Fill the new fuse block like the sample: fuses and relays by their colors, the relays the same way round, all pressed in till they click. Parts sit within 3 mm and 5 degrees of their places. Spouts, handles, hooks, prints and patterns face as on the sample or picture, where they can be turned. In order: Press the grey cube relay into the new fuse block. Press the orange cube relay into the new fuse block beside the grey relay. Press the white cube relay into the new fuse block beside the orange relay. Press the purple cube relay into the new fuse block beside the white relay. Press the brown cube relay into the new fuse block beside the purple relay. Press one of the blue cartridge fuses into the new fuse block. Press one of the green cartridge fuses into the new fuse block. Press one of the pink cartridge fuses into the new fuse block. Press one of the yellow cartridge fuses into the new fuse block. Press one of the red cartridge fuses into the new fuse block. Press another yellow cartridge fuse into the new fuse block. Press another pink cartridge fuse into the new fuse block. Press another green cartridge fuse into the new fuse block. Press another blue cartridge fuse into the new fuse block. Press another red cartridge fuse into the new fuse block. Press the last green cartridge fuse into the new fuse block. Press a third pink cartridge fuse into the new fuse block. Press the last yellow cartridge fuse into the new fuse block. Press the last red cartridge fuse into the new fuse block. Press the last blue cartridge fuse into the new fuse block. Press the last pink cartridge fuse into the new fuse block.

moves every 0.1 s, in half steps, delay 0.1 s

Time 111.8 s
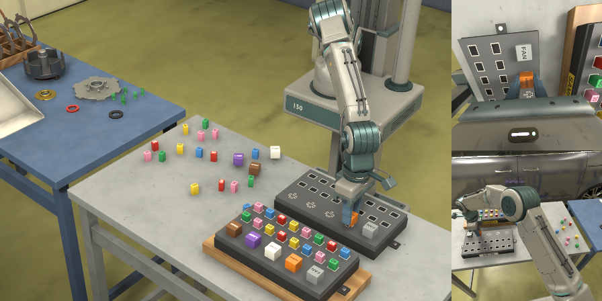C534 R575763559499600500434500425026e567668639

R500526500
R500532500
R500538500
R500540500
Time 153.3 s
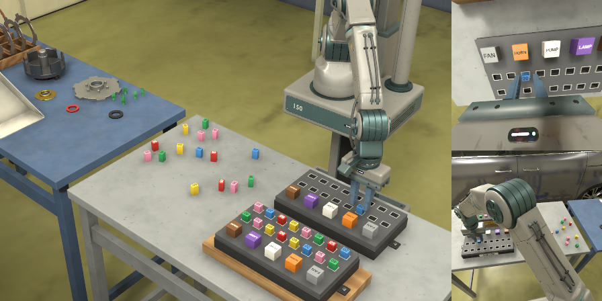C534 R581759572499600500425499566026e581654647

R434474578
R423492590500498500500
R421502594500496500500
R420502595500496500500
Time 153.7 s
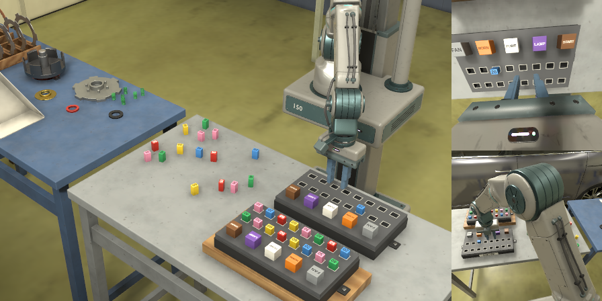C534 R566756590500600500423500564029e574644660

R420502595502496501500
R420502595502496501500
R421504594500496500500
R418504594500496500500
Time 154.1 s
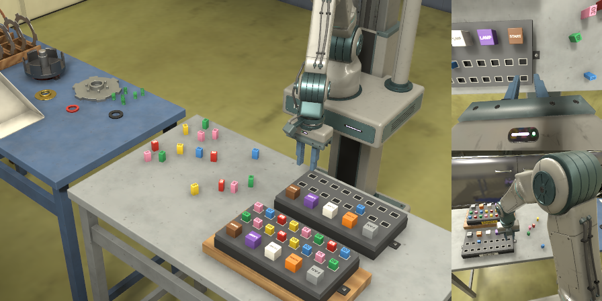C534 R549757611500600500421500562029e568637672

R418502594500496500500
R421502594500496500500
R421502594502494501500
R420504595
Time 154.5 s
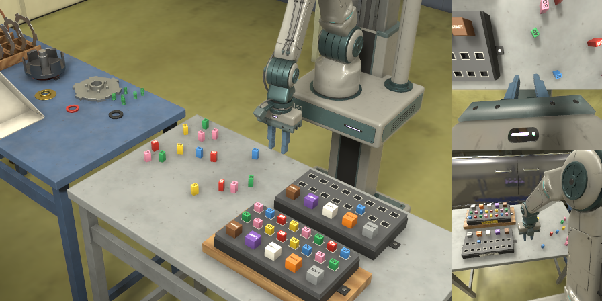C534 R532758631500600500419500559029e563634682

R418502594500496500500
R420502595500496500500
R421502594500496500500
R419502593502496501500
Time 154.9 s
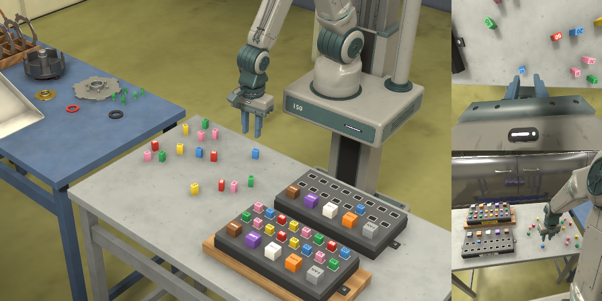C534 R513758654500600500417500556029e557633691

R418504594502496501500
R418504594500496500500
R419502593500496500500
R423504590500496500500
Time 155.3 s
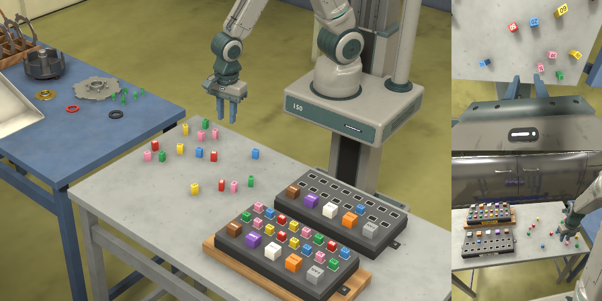C534 R498759671500600500416500554029e550634699

R434514578
R447524563502498501500
R468530539
R486530517
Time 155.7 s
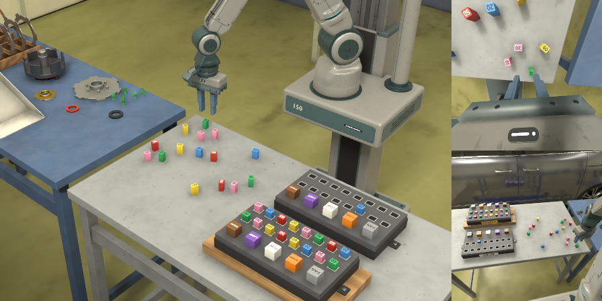C534 R486763685500600500415500552029e541638703

R496522502
R500512500
R501504498
hold
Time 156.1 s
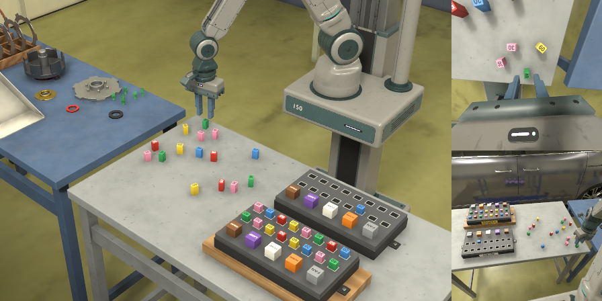C534 R486766686500600500415500552029e539639702

hold
hold
R500516500
R500532500
R500534500
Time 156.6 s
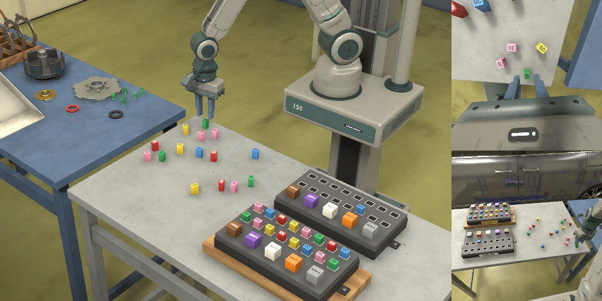C534 R486770685500600500415500552029e537641702

R500524500
R500512500500498500500
hold
hold
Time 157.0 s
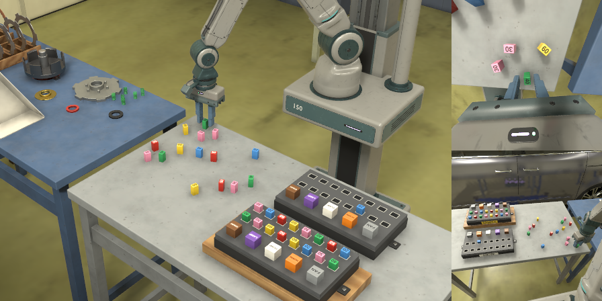C534 R486773685500600500414500552029e535643701

R500500500500500500471
R500500500
hold
hold
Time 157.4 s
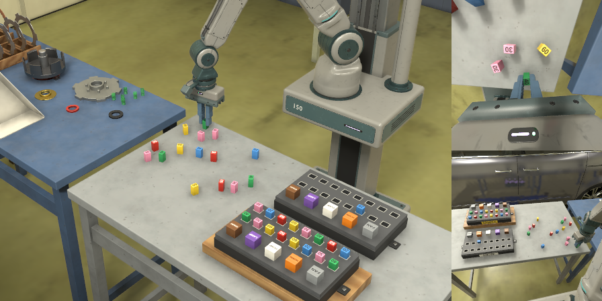C534 R486773685500600500414500552012e535643701

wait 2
R500484500
R502466497
R520448478500492500500
R542440453500484500500
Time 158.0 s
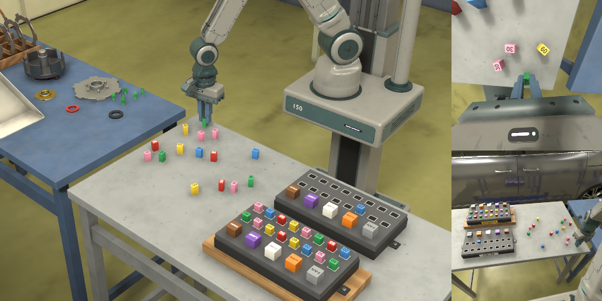C534 R486768685500600500414500551012e540639702

R563450429500478500500
R578470415500476500500
R582486406500472500500
R584494402498472499500
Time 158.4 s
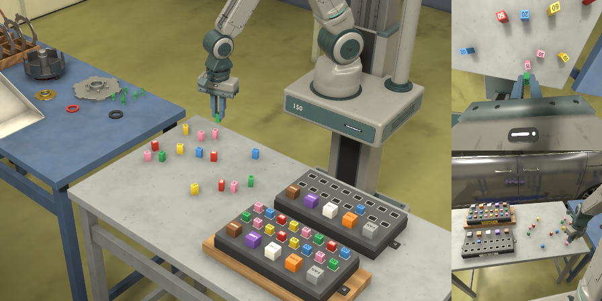C534 R500759669499600500407499537012e551634697

R586496404499470497500
R586494404501470498500
R586494404500468500500
R586494404498468499500
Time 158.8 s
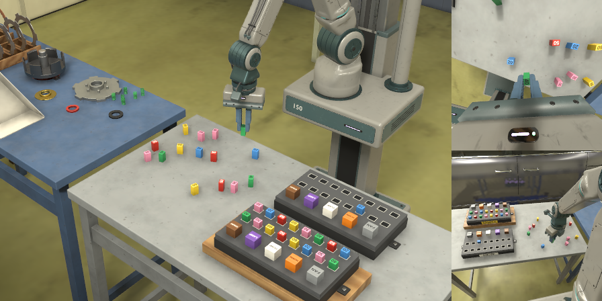C534 R518758648500600501401500515012e558633690

R585494405498468499500
R583494404500468500500
R583496404500466500500
R584496402498466499500
